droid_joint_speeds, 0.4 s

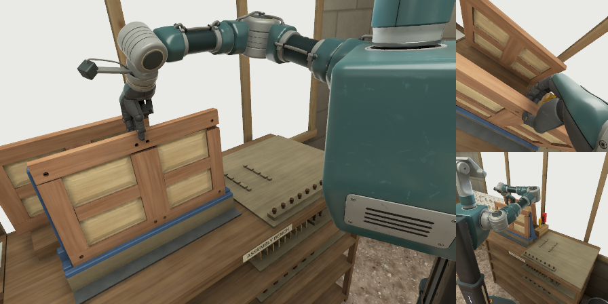R joints 105 26 -94 101 67 -95 97, 574 -25 346, 0 1 -100, 91 -40 0, 19, tips 16 29 124, 24 63 125, 7 63 125, -10 43 56, -22 42 51. Torso joints 758. Base. Camera 69 388 567, 47 -77 -43, -87 -49 -8

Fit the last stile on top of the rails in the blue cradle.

[-0.04, 0.00, -0.02, 0.02, -0.04, 0.02, 0.03, 0.96, 0.000, 0.000, 0.000, 0.000, 0.000, 0.000, 0.000, 0.000, 0.000, 0.000, 0.000, 0.000, 0.000, 0.000, 0.000, 0.000, 0.000, 0.000, 0.000]
